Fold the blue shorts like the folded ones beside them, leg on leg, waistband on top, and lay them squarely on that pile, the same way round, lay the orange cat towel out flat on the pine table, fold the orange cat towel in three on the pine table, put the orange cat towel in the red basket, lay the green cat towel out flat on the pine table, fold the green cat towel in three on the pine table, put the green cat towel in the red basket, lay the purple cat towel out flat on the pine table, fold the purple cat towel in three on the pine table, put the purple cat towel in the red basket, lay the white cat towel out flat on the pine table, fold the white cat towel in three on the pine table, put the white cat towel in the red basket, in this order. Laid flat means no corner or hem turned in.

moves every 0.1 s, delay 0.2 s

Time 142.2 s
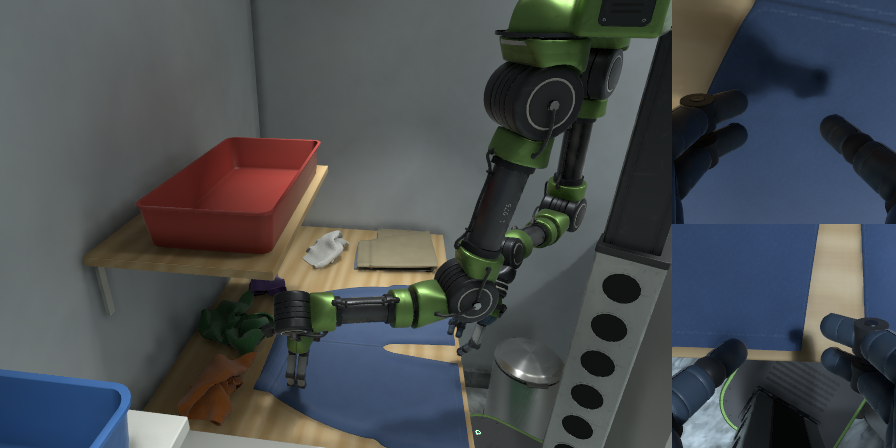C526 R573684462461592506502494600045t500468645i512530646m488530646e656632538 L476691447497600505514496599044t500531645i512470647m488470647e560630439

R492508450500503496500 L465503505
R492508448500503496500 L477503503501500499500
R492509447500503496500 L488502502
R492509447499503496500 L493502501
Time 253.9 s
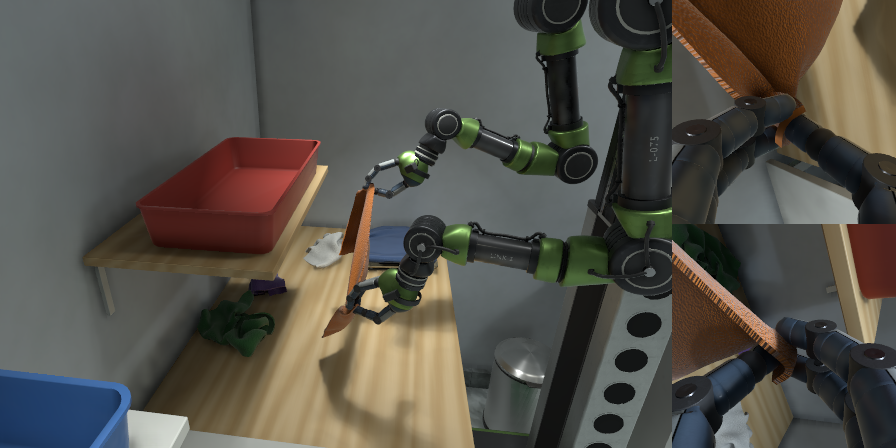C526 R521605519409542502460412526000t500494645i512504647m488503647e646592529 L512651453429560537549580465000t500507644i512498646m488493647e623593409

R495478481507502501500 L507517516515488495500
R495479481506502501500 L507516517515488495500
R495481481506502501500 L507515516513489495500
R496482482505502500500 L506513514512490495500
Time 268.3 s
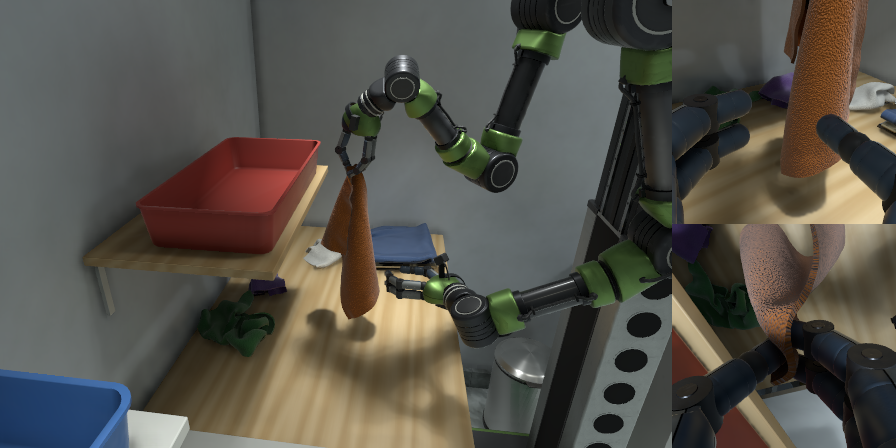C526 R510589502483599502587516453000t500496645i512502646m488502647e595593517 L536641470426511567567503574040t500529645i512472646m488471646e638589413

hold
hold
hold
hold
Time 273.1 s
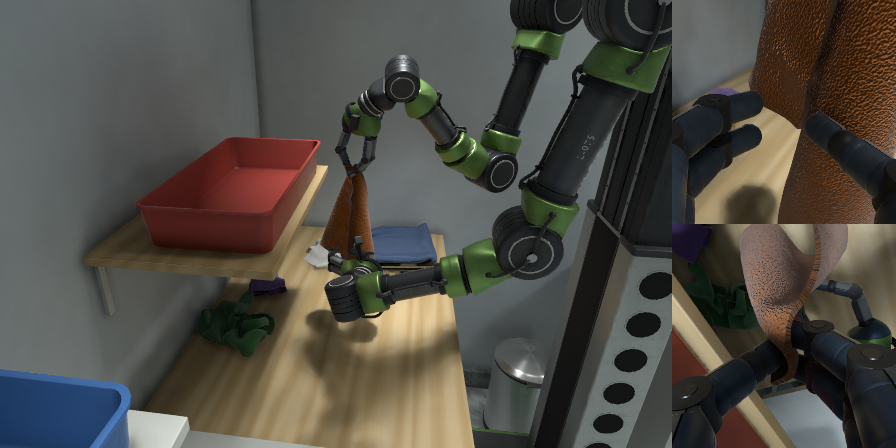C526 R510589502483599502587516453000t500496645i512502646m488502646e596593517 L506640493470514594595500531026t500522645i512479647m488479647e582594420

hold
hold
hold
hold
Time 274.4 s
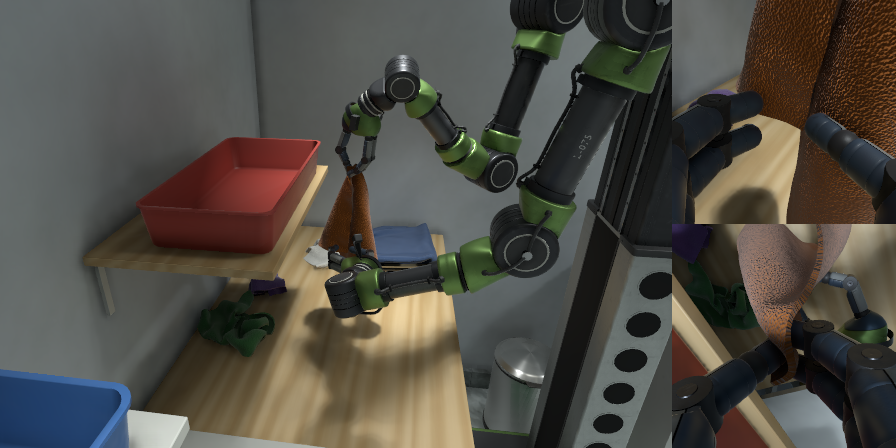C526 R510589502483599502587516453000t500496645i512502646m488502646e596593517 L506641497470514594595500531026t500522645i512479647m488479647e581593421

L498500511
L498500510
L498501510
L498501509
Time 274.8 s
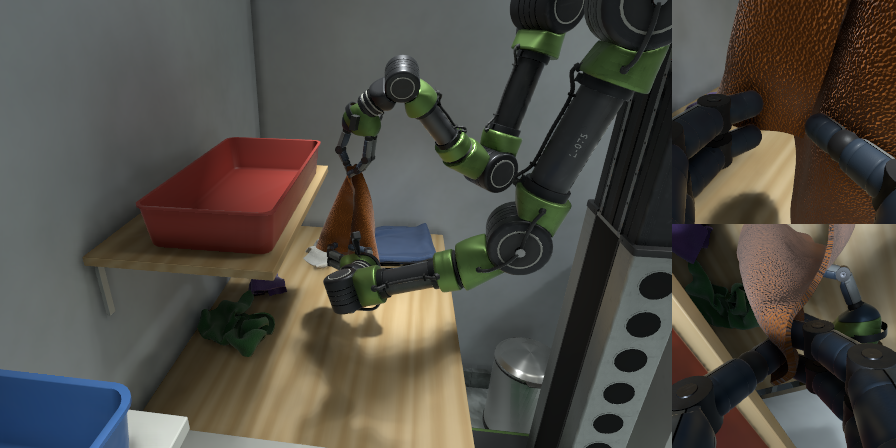C526 R510589502483599502587516453000t500496645i512502646m488502646e596593517 L505641501470514594595500531026t500522645i512479647m488479647e579593423

L497500508
L498500506
L499500504
hold
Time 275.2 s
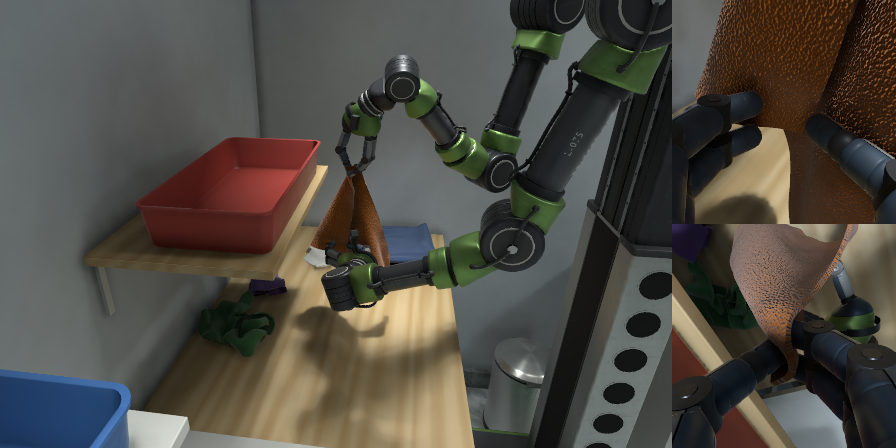C526 R510589502483599502587516453000t500496645i512502646m488502646e596593517 L504642504470514594595500531026t500522645i512479647m488479647e576592424

L500499501
hold
hold
hold
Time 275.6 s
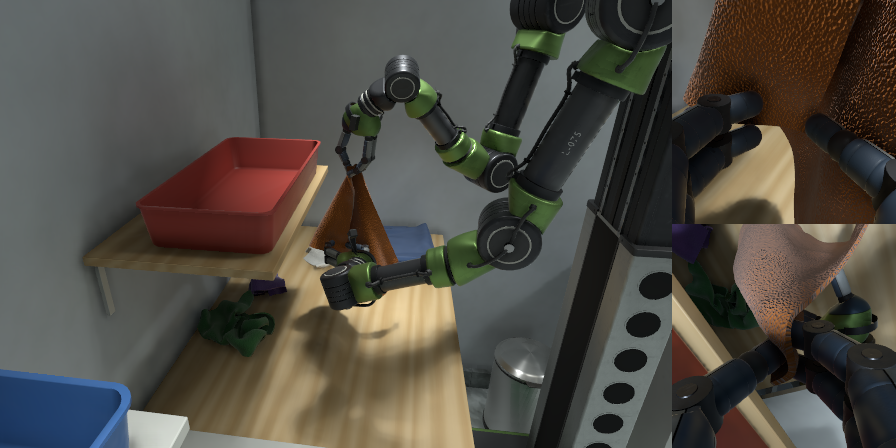C526 R510589502483599502587516453000t500496645i512502646m488502646e596593517 L503642505470514594595500531026t500522645i512479647m488479647e576592425

hold
hold
hold
hold
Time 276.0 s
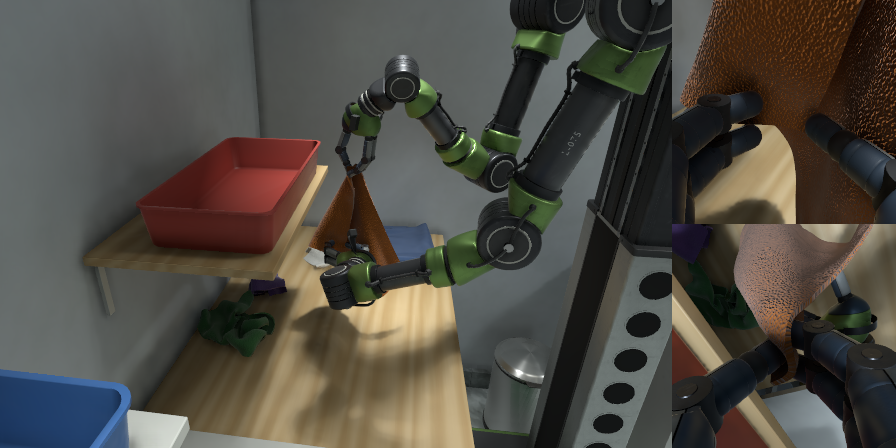C526 R510589502483599502587516453000t500496645i512502646m488502646e596593517 L503642505470514594595500531026t500522645i512479647m488479647e576592425

hold
hold
hold
hold
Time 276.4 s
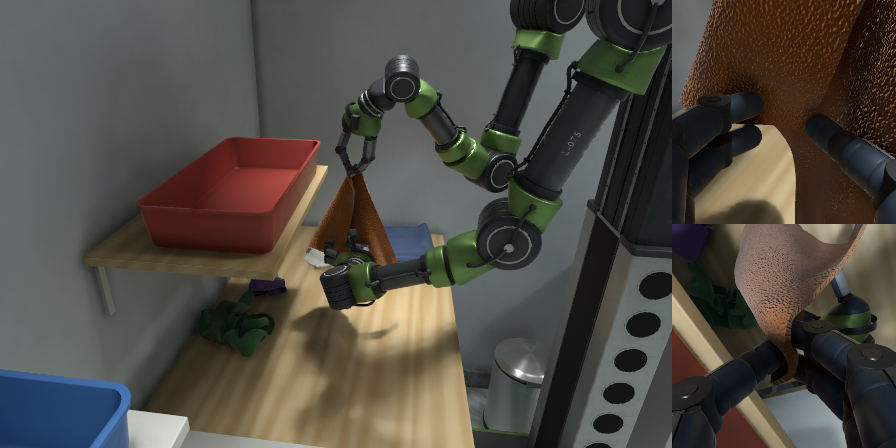C526 R510589502483599502587516453000t500496645i512502646m488502646e596593517 L503642505470514594595500531026t500522645i512479647m488479647e576592425

hold
hold
hold
hold
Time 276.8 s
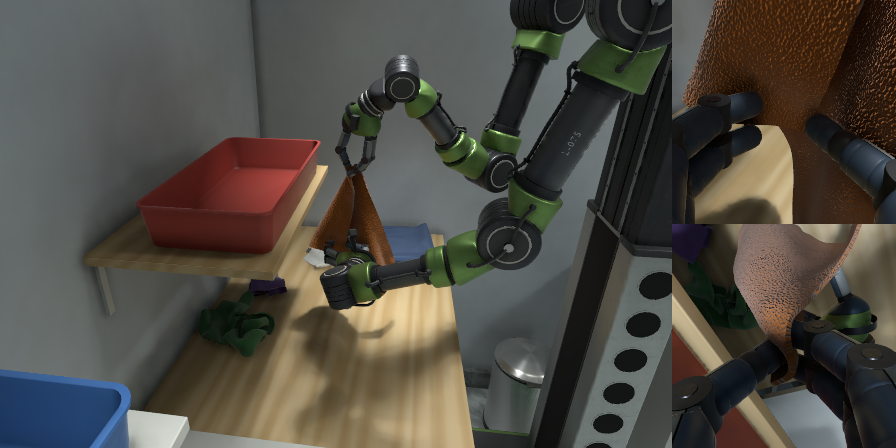C526 R510589502483599502587516453000t500496645i512502646m488502646e596593517 L503642505470514594595500531026t500522645i512479647m488479647e576592425

hold
hold
hold
hold
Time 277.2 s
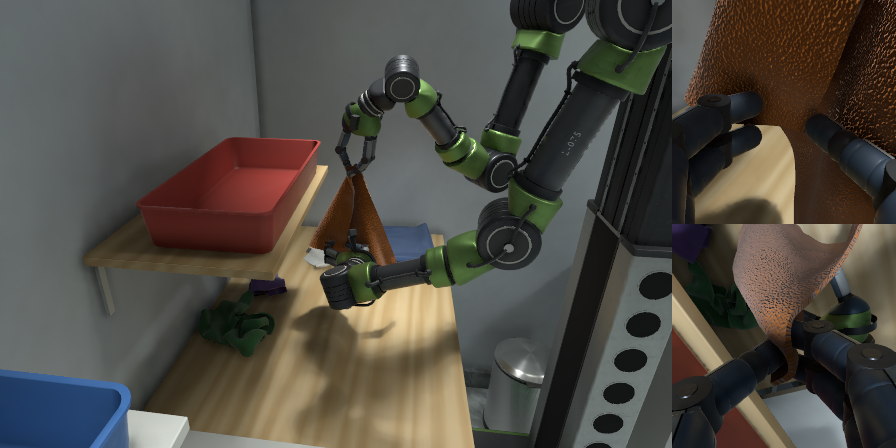C526 R510589502483599502587516453000t500496645i512502646m488502646e596593517 L503642505470514594595500531026t500522645i512479647m488479647e576592425

hold
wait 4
L501499501t500507500i500494500m500493500
L500499503t500508500i500492500m500492500
L498498505
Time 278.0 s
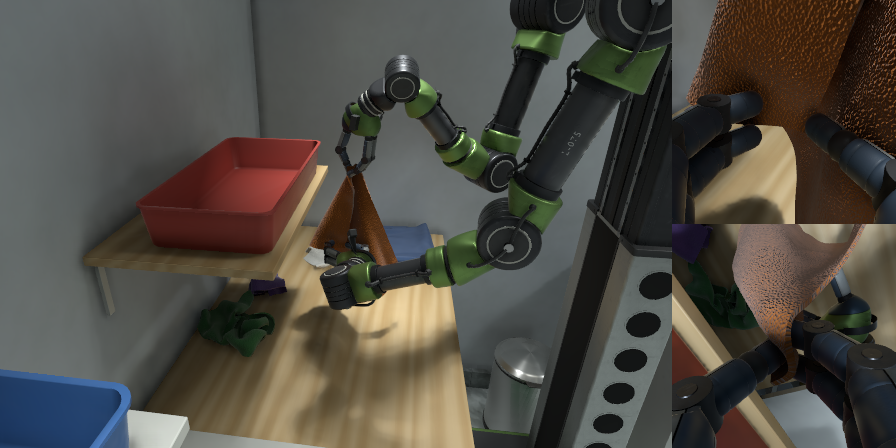C526 R510589502483599502587516453000t500496645i512502646m488502646e596593517 L503642505470514594595500531026t500522645i512479647m488479647e576592425

L496498507
L496498508
L496498508
L497498507
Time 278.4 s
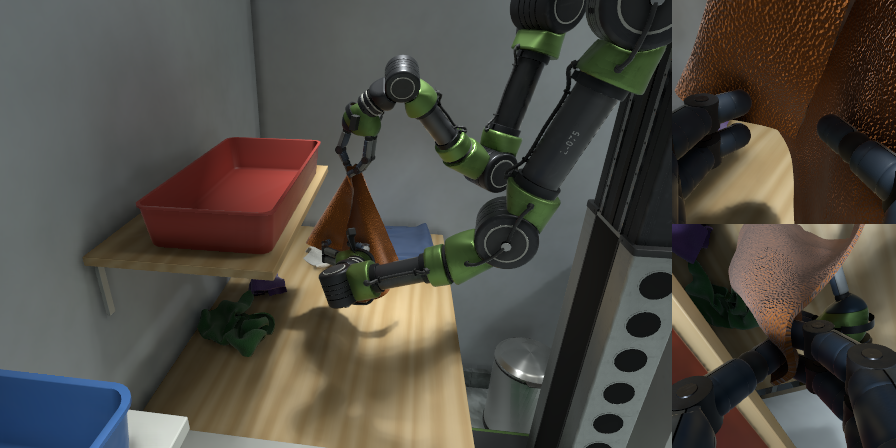C526 R510589502483599502587516453000t500496645i512502646m488502646e596593517 L502642506470514594595500531041t500530645i512472647m488472647e574591425

L496497506
L497498505
L498498504
hold
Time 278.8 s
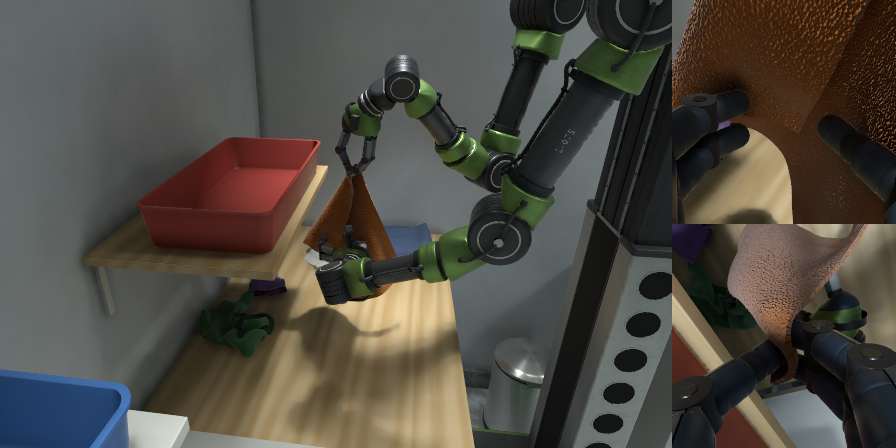C526 R510589502483599502587516453000t500496645i512502646m488502646e596593517 L501641509470514594595500531042t500530645i512471647m488471647e572590427

hold
hold
hold
hold
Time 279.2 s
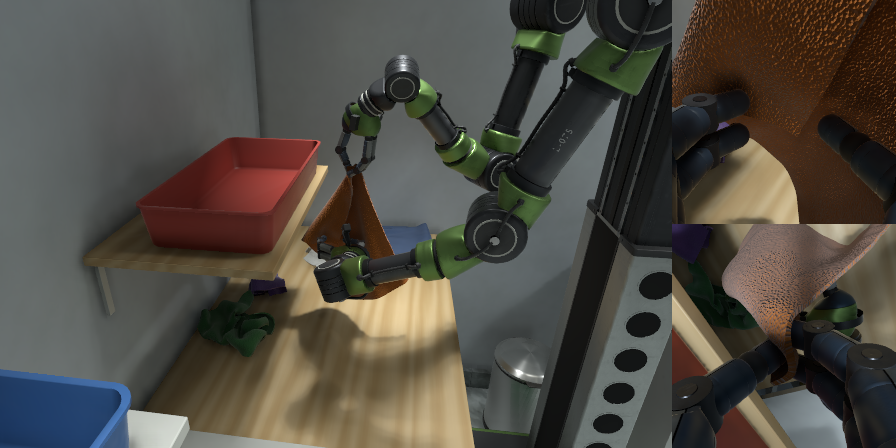C526 R510589502483599502587516453000t500496645i512502646m488502646e596593517 L500641510470514594595500531042t500530645i512471647m488471647e571590427

hold
hold
hold
hold
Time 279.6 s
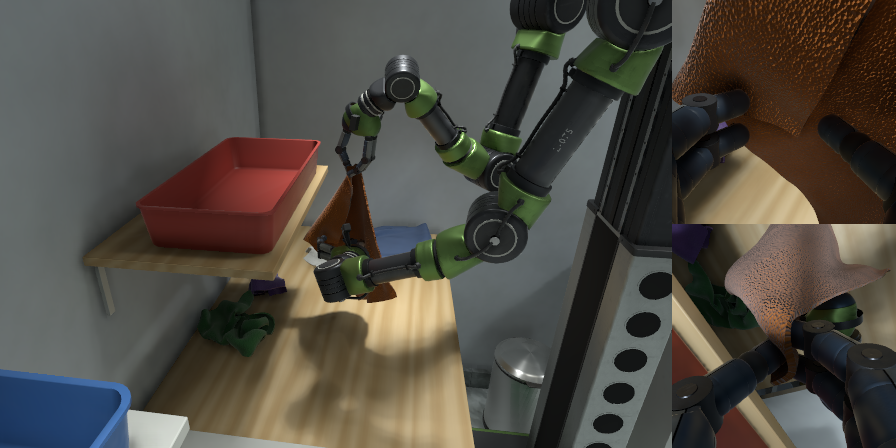C526 R510589502483599502587516453000t500496645i512502646m488502646e596593517 L500641510470514594595500531042t500530645i512471647m488471647e571590427

hold
hold
hold
hold
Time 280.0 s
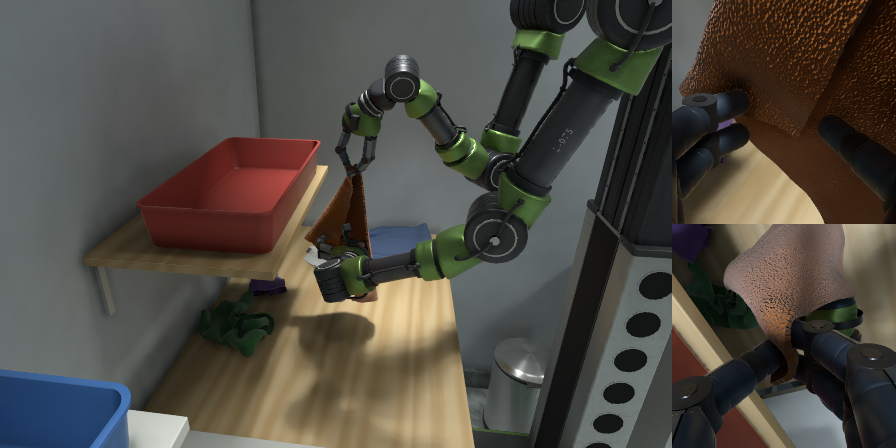C526 R510589502483599502587516453000t500496645i512502646m488502646e596593517 L500641510470514594595500531042t500530645i512471647m488471647e571590427

hold
hold
hold
hold
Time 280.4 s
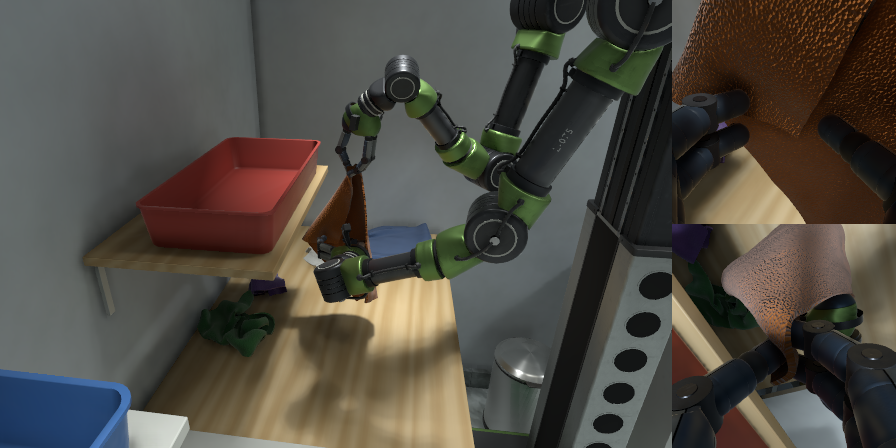C526 R510589502483599502587516453000t500496645i512502646m488502646e596593517 L500641510470514594595500531042t500530645i512471647m488471647e571590427

hold
hold
hold
hold
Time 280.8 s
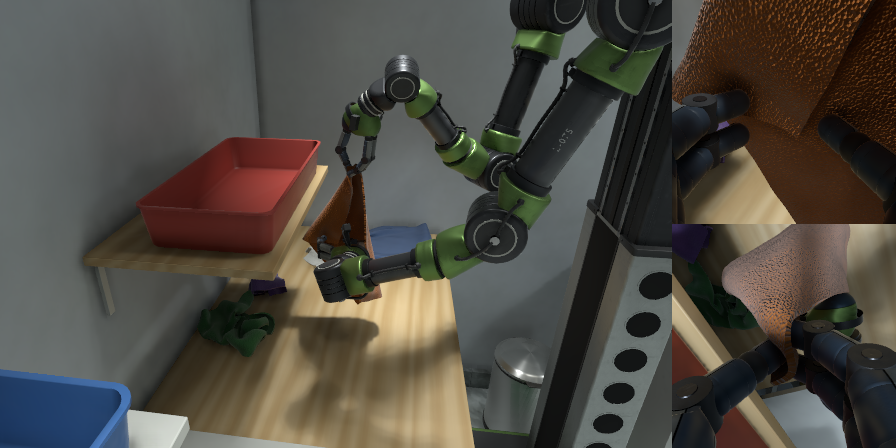C526 R510589502483599502587516453000t500496645i512502646m488502646e596593517 L500641510470514594595500531042t500530645i512471647m488471647e571590427

hold
hold
hold
hold
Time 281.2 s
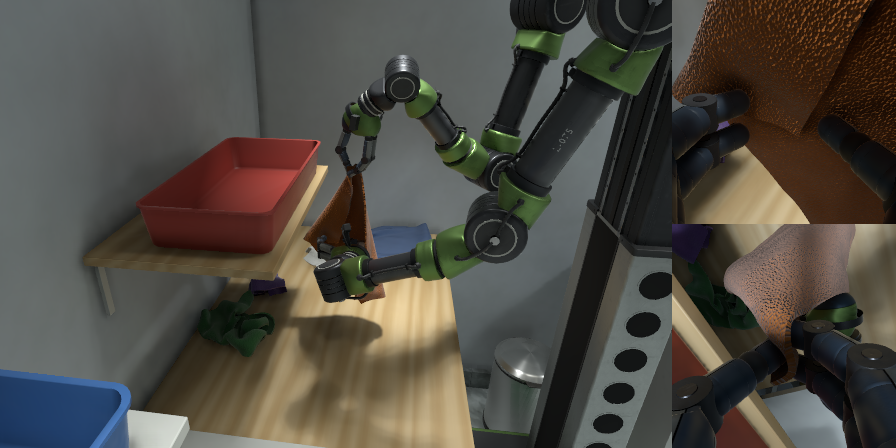C526 R510589502483599502587516453000t500496645i512502646m488502646e596593517 L500641510470514594595500531042t500530645i512471647m488471647e571590427

hold
hold
hold
hold
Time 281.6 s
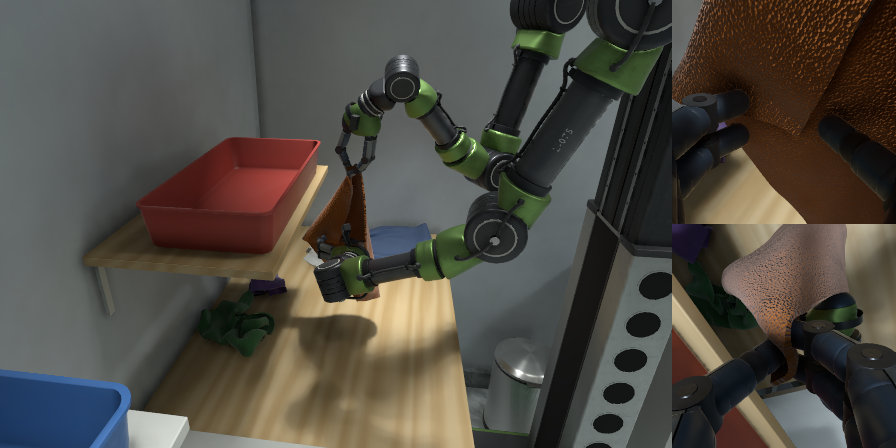C526 R510589502483599502587516453000t500496645i512502646m488502646e596593517 L500641510470514594595500531042t500530645i512471647m488471647e571590427

hold
hold
hold
hold
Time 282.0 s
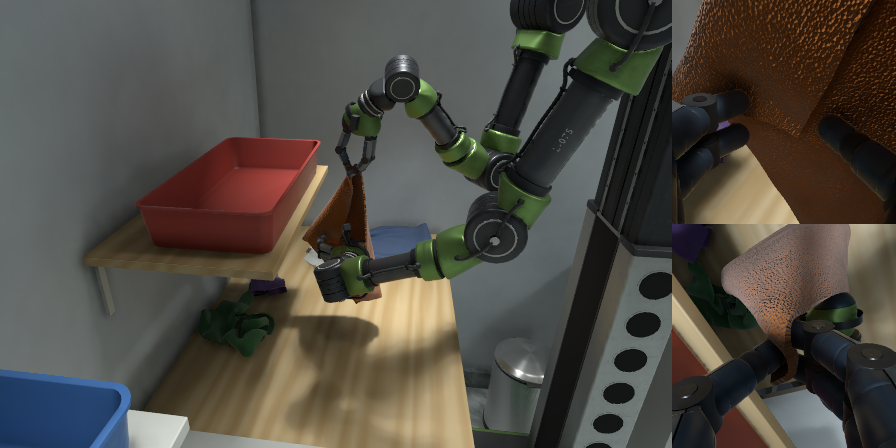C526 R510589502483599502587516453000t500496645i512502646m488502646e596593517 L500641510470514594595500531042t500530645i512471647m488471647e571590427

hold
hold
hold
hold
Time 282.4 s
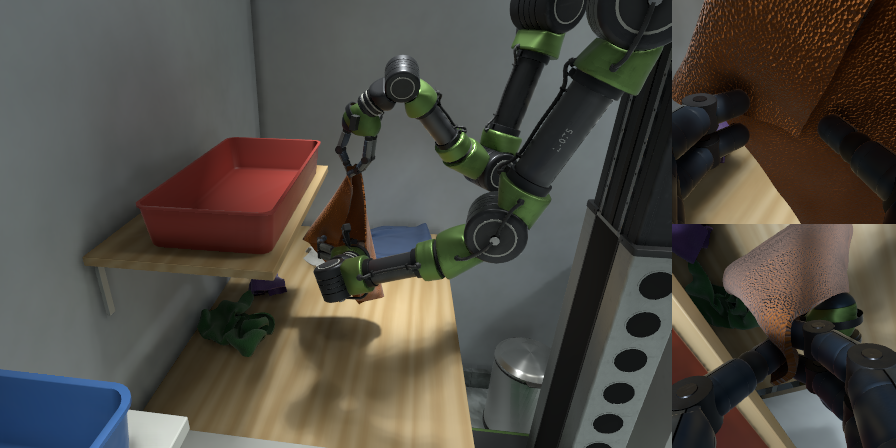C526 R510589502483599502587516453000t500496645i512502646m488502646e596593517 L500641510470514594595500531042t500530645i512471647m488471647e571590427

hold
hold
hold
hold
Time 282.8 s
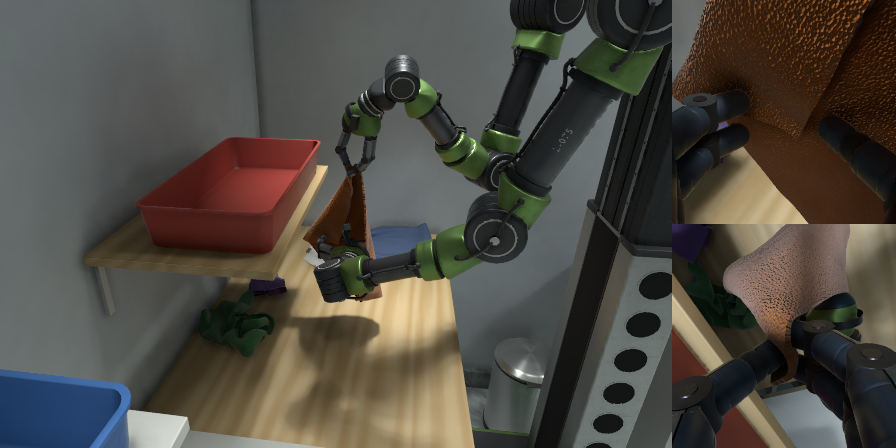C526 R510589502483599502587516453000t500496645i512502646m488502646e596593517 L500641510470514594595500531042t500530645i512471647m488471647e571590427

hold
hold
hold
hold
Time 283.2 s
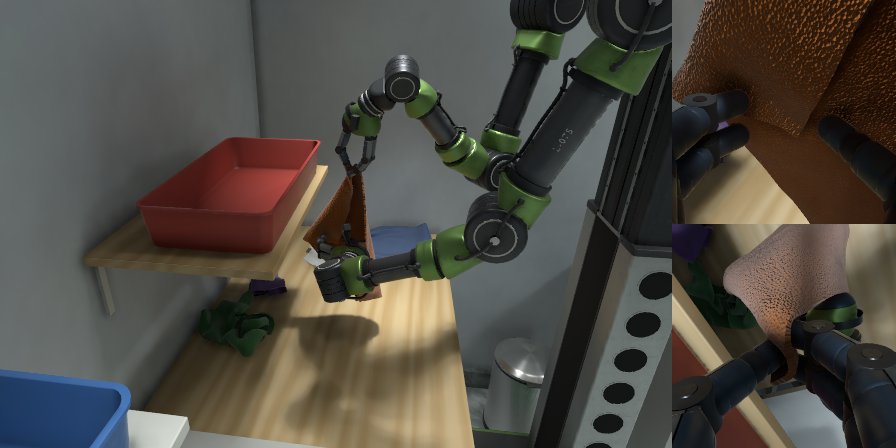C526 R510589502483599502587516453000t500496645i512502646m488502646e596593517 L500641510470514594595500531042t500530645i512471647m488471647e571590427

hold
hold
hold
hold
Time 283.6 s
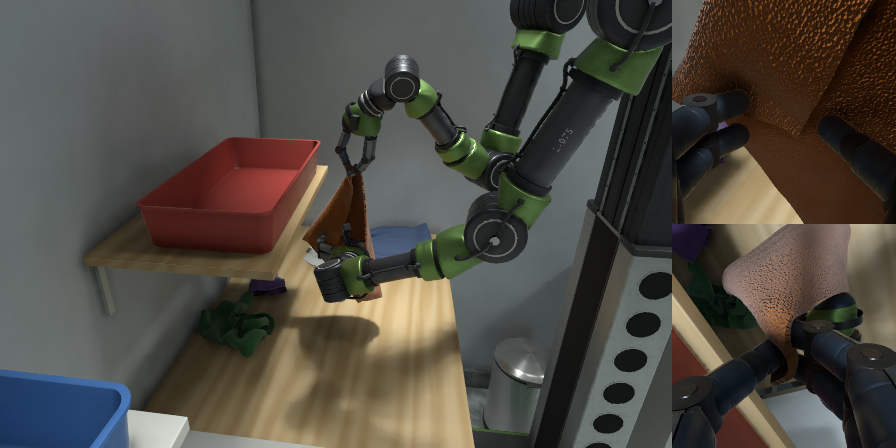C526 R510589502483599502587516453000t500496645i512502646m488502646e596593517 L500641510470514594595500531042t500530645i512471647m488471647e571590427

hold
hold
hold
hold
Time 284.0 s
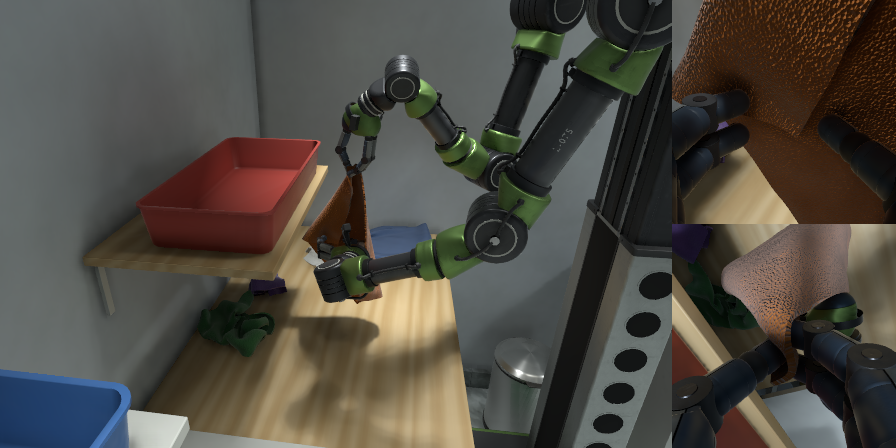C526 R510589502483599502587516453000t500496645i512502646m488502646e596593517 L500641510470514594595500531042t500530645i512471647m488471647e571590427

hold
hold
hold
hold
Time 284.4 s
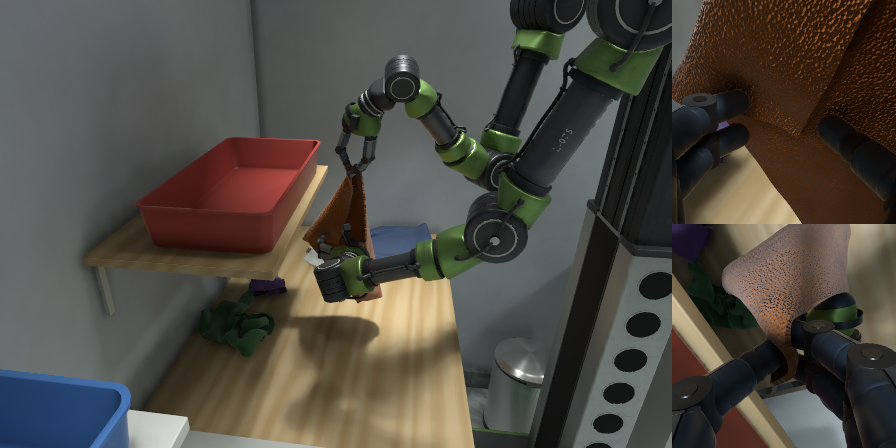C526 R510589502483599502587516453000t500496645i512502646m488502646e596593517 L500641510470514594595500531042t500530645i512471647m488471647e571590427

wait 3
L501499500500498500500
L502499501500496500500
L502499502500494500500
L502499503500492500500
L501499503500490500500
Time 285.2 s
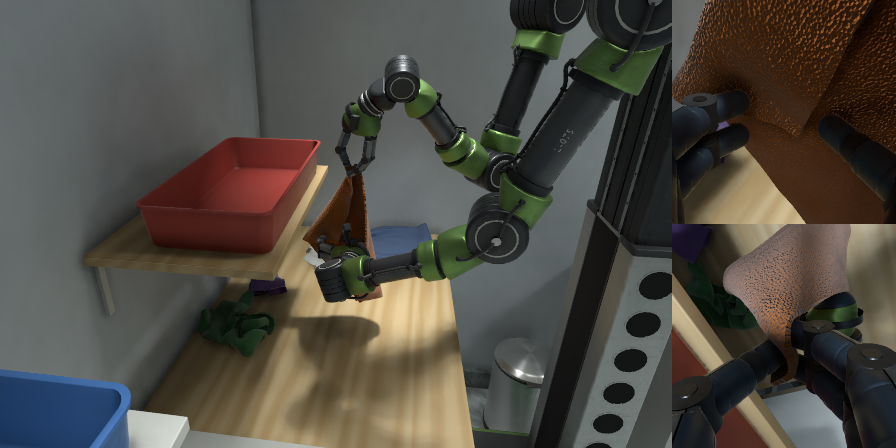C526 R510589502483599502587516453000t500496645i512502646m488502646e596593517 L500641510467514593594500533042t500530645i512471647m488471647e574591427

L502499503500489500500
L501499503500489500500
L501499503500489500500
L501499503500490501500
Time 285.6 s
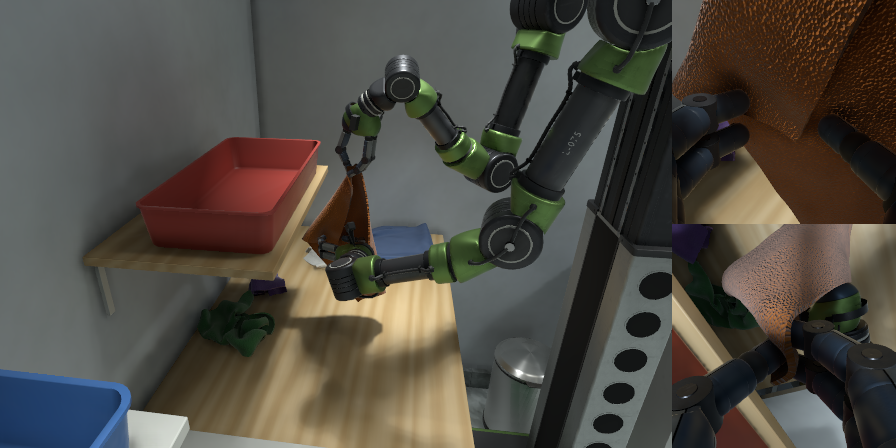C526 R510589502483599502587516453000t500496645i512502646m488502646e596593517 L500641511457514589590500544042t500530645i512471647m488471647e580593425

L502499502500490501500
L502499502500490500500
L502498502500491500500
L501499501500493500500
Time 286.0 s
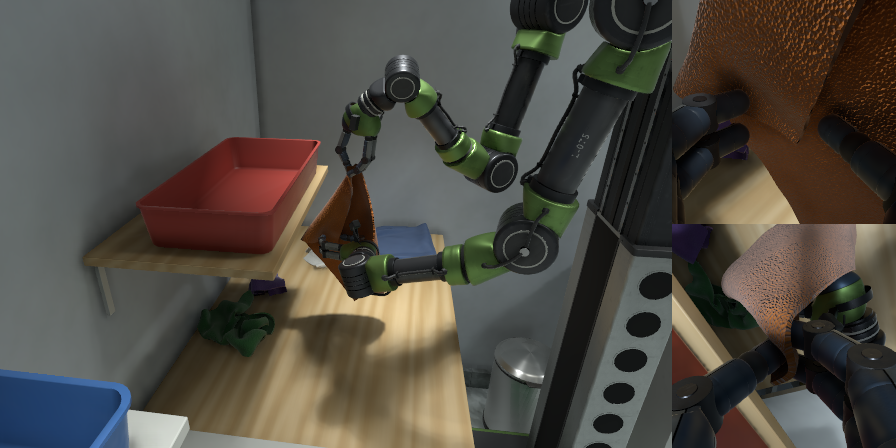C526 R510589502483599502587516453000t500496645i512502646m488502646e596593517 L500641512448514584585500553042t500530645i512471647m488471647e585594424

L501498501501495500500
L501500501
hold
hold
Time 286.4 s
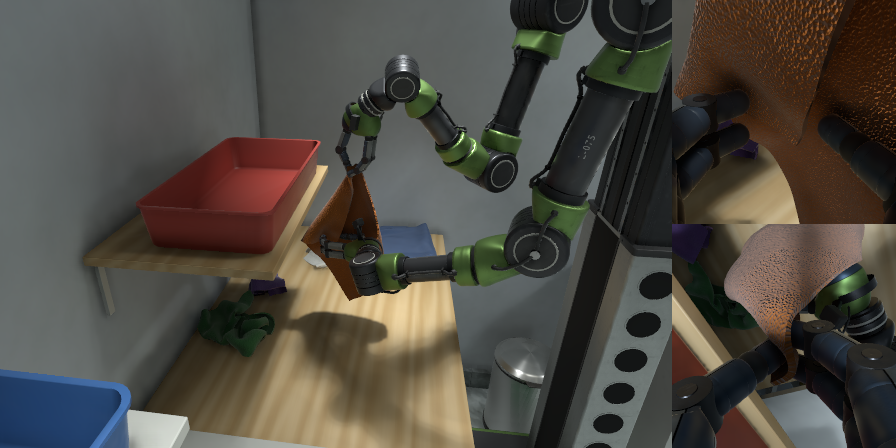C526 R510589502483599502587516453000t500496645i512502646m488502646e596593517 L499640512440514579579500561042t500530645i512471647m488471647e589595423

L501499500
hold
hold
hold
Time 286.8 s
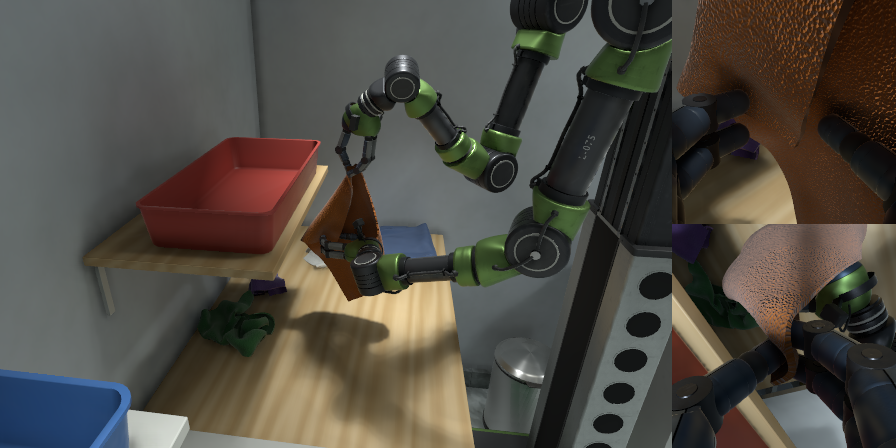C526 R510589502483599502587516453000t500496645i512502646m488502646e596593517 L499641512439514578579499561042t500530645i512471647m488471647e589595423

hold
hold
hold
hold
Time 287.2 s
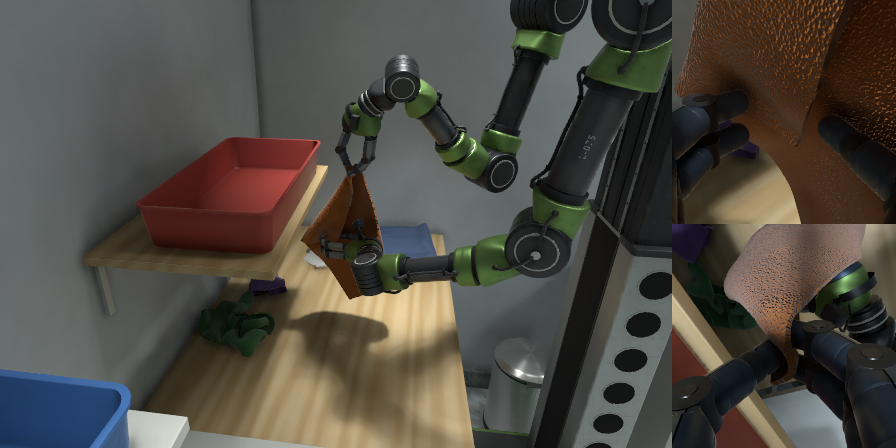C526 R510589502483599502587516453000t500496645i512502646m488502646e596593517 L499641512439514578579499561042t500530645i512471647m488471647e589595423

hold
hold
hold
hold
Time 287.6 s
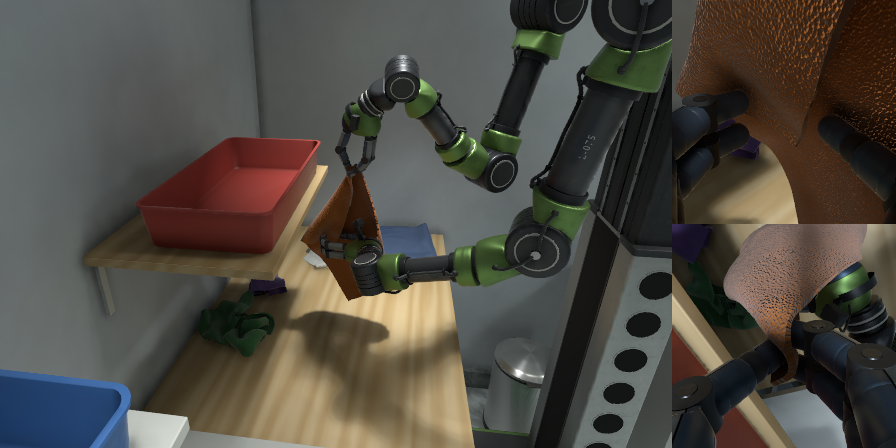C526 R510589502483599502587516453000t500496645i512502646m488502646e596593517 L499641512439514578579499561042t500530645i512471647m488471647e589595423

hold
hold
hold
hold
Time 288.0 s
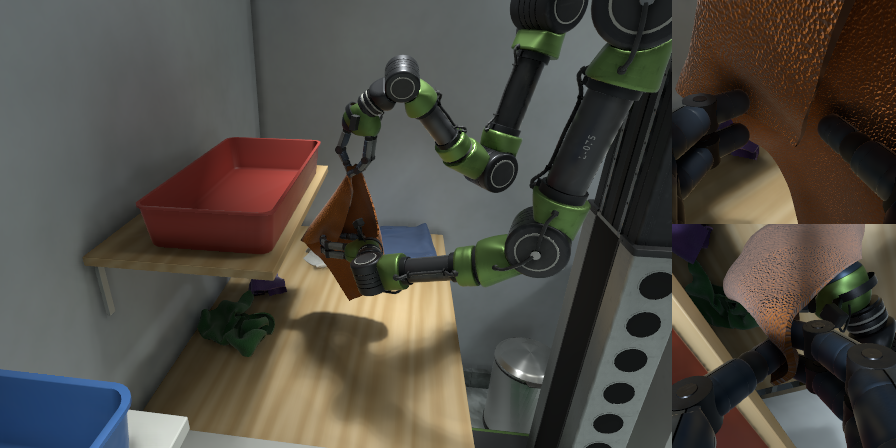C526 R510589502483599502587516453000t500496645i512502646m488502646e596593517 L499641512439514578579499561042t500530645i512471647m488471647e589595423

hold
hold
hold
hold
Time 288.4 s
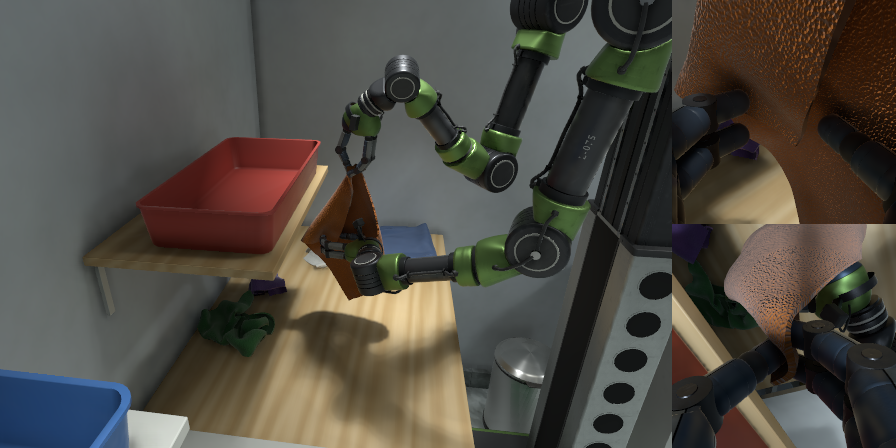C526 R510589502483599502587516453000t500496645i512502646m488502646e596593517 L499641512439514578579499561042t500530645i512471647m488471647e589595423

hold
Lt500499500i500502500m500502500
Lt500495500i500506500m500505500
hold
Lt500495500i500506500m500505500
Lt500495500i500506500m500505500
Lt500495500i500506500m500505500
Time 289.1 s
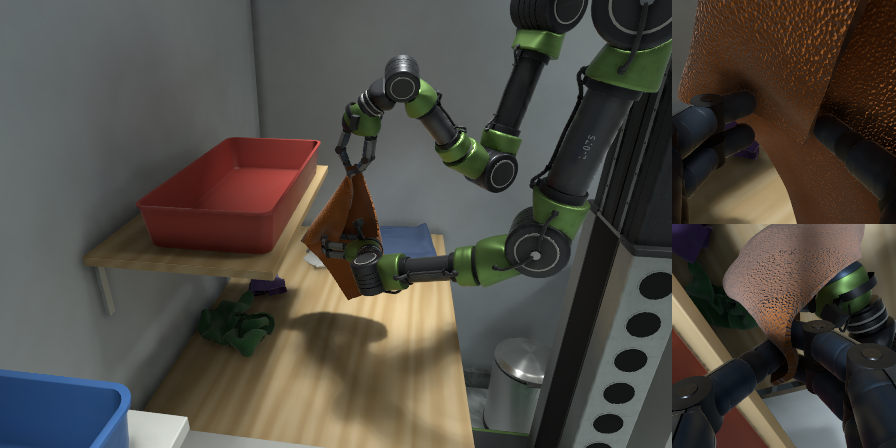C526 R510589502483599502587516453000t500496645i512502646m488502646e596593517 L499641512439514578579499561033t500526645i512476647m488475647e589595423

Lt500495500i500506500m500505500
Lt500495500i500506500m500505500
Lt500495500i500506500m500505500
Lt500495500i500506500m500505500
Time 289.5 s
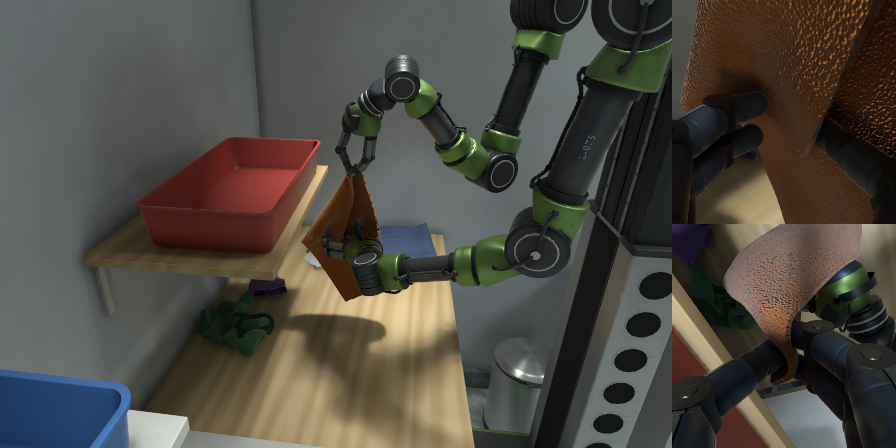C526 R510589502483599502587516453000t500496645i512502646m488502646e596593517 L499641512439514578579499561022t500520645i512482647m488481647e589595423

Lt500495500i500506500m500505500
Lt500495500i500506500m500506500
Lt500495500i500506500m500506500
Lt500495500i500506500m500506500
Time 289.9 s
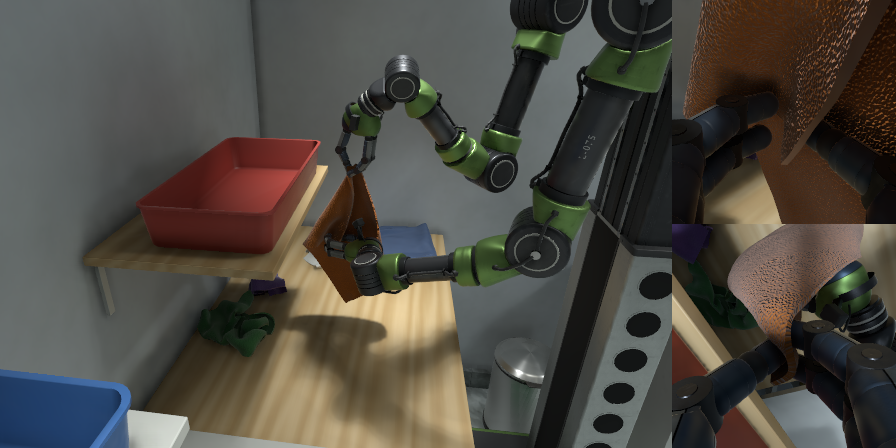C526 R510589502483599502587516453000t500496645i512502646m488502646e596593517 L499641512439514578579499561010t500514645i512489647m488486647e589595423

Lt500495500i500506499m500506499
Lt500495500i500507499m500506499
Lt500494500m500506500
Lt500498499m500506500
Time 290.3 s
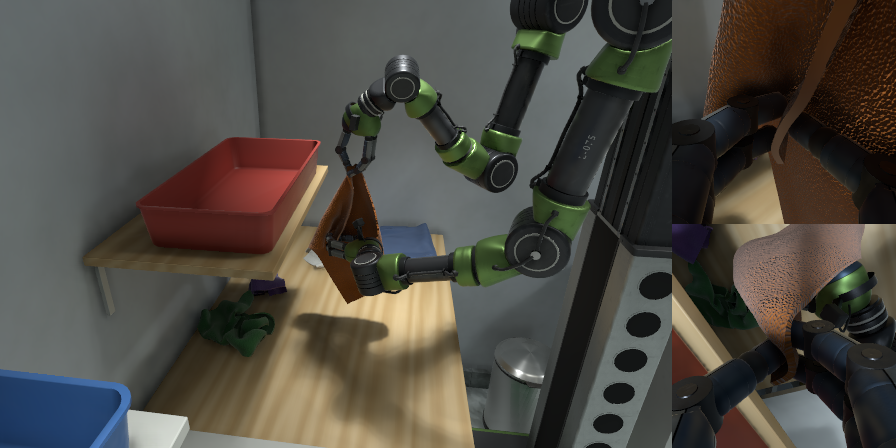C526 R510589502483599502587516453000t500496645i512502646m488502646e596593517 L499641512439514578579499561000t500510646i512494648m488492647e589595423

Li500504498m500507499
Lt500487494i500511495m500509495
Lt500474487i500520490m500517490
Lt500465478i500528484m500525485
